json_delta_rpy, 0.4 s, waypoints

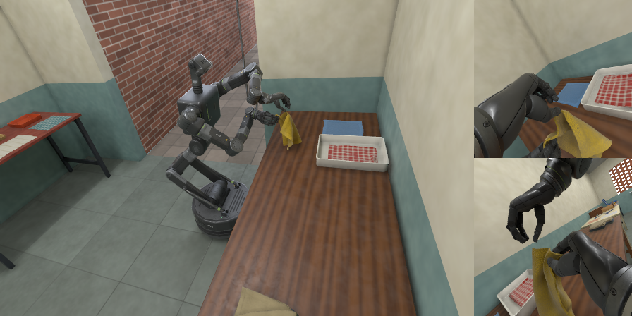R 516 30 229, 98 -3 -18, 5 -90 42, 0, tips 17 46 122, 17 59 127, 4 52 124, -12 49 122, -28 52 109. L 578 13 303, 47 22 -85, -61 -62 -50, 13, tips 13 -31 125, 20 -57 124, 4 -61 126, -13 -59 121, -27 -62 109. Base. Camera 829 -1388 986, -33 74 -58, 94 31 -13

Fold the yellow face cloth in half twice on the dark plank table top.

{"right": {"position": {"x": -0.2, "y": -0.6, "z": 0.3}, "rotation": {"roll": 0.0, "pitch": 0.4, "yaw": 0.0}, "thumb": {"thumb_x": 2.3, "thumb_y": 25.6, "thumb_z": -14.0}, "index": {"index_x": 2.4, "index_y": -24.0, "index_z": -10.0}, "middle": {"middle_x": 0.2, "middle_y": -6.8, "middle_z": -2.9}, "ring": {"ring_x": 0.0, "ring_y": 0.8, "ring_z": 0.0}, "little": {"little_x": 0.1, "little_y": 0.4, "little_z": 0.0}}, "left": {"position": {"x": -0.6, "y": 1.9, "z": 6.0}, "rotation": {"roll": 0.5, "pitch": -0.1, "yaw": 0.0}, "grip": 0.26, "thumb": {"thumb_x": 1.5, "thumb_y": 4.2, "thumb_z": -1.1}, "index": {"index_x": 0.5, "index_y": -10.5, "index_z": 0.9}, "middle": {"middle_x": 0.2, "middle_y": -6.7, "middle_z": -0.4}, "ring": {"ring_x": 0.0, "ring_y": -8.5, "ring_z": 0.0}, "little": {"little_x": 0.0, "little_y": -8.0, "little_z": 0.0}}, "base": {"forward": 0.9, "left": 0.0, "turn_left": 0.0}}
